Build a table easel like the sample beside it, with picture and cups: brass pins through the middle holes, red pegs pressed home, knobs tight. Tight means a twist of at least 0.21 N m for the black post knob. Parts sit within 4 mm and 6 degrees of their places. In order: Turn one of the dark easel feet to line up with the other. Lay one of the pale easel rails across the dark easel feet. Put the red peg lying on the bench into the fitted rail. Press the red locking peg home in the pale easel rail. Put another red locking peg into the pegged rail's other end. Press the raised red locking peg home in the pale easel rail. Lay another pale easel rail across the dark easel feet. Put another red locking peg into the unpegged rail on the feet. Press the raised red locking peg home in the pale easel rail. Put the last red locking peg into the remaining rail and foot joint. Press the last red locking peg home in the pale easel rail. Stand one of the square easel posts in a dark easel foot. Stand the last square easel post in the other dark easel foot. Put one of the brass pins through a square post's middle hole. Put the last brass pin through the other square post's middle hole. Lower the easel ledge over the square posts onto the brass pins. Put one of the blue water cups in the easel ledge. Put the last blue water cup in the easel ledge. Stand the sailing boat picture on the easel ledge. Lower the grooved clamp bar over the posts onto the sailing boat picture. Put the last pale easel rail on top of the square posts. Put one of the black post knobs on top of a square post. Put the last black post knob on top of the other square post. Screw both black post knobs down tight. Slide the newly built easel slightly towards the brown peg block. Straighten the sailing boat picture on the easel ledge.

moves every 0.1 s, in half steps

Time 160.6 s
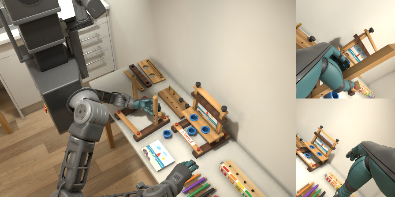C547 R523750383526590533556457571096t515488623i521606624m504606625r487607622e418752358 L496808511560501420420497440035t515479625i524428626m506428625r490459560e363785545

Lr500501506
Lr500500504
Lr500500503
L495500504
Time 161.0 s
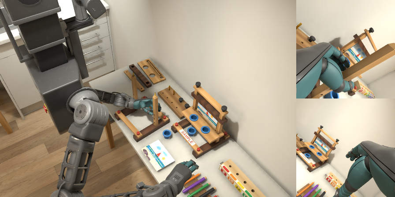C547 R523750383526590533556457571096t515488623i521606624m504606625r487607622e418752358 L496808511560501420420497440036t515479625i524428626m506428625r490460565e363785545

L490500513r500500501
L480500526
L472500539
L472500539
